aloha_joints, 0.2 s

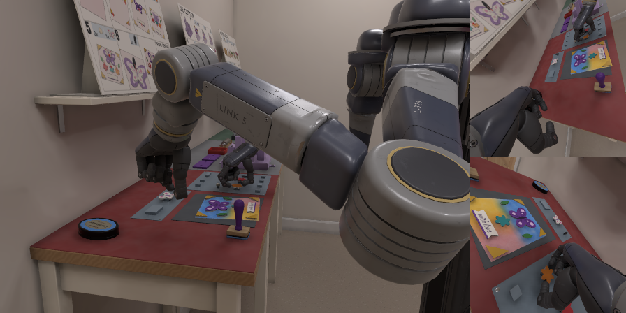R joints 77 26 -75 111 41 -81 -20, 441 -217 827, 0 0 -100, 86 51 0, 21, tips 16 22 107, 17 72 108, 7 43 74, -10 40 66, -21 39 60. L joints 68 68 -72 103 85 -76 -22, 467 233 948, 0 0 -100, -65 76 0, 12, tips 18 -28 107, 17 -67 108, 6 -43 74, -10 -40 66, -22 -39 59. Torso joints 540. Base. Camera 255 761 1144, 19 -96 -22, -98 -20 1
[1.192, 1.189, -1.260, 1.789, 1.480, -1.334, -0.375, 0.13, 0.018, -0.028, 0.107, 0.017, -0.067, 0.108, 0.006, -0.043, 0.074, -0.010, -0.040, 0.066, -0.022, -0.039, 0.059, 1.342, 0.454, -1.303, 1.941, 0.710, -1.407, -0.342, 0.21, 0.016, 0.022, 0.107, 0.017, 0.072, 0.108, 0.007, 0.043, 0.074, -0.010, 0.040, 0.066, -0.021, 0.039, 0.060, 0.540, 0.000, 0.000, 0.000]

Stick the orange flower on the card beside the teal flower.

[1.191, 1.189, -1.260, 1.789, 1.480, -1.334, -0.375, 0.13, 0.018, -0.028, 0.107, 0.017, -0.067, 0.108, 0.006, -0.043, 0.074, -0.010, -0.040, 0.066, -0.022, -0.039, 0.059, 1.342, 0.455, -1.303, 1.941, 0.710, -1.407, -0.342, 0.14, 0.017, 0.027, 0.107, 0.018, 0.067, 0.108, 0.007, 0.043, 0.074, -0.010, 0.041, 0.065, -0.022, 0.039, 0.059, 0.540, 0.000, 0.000, 0.000]
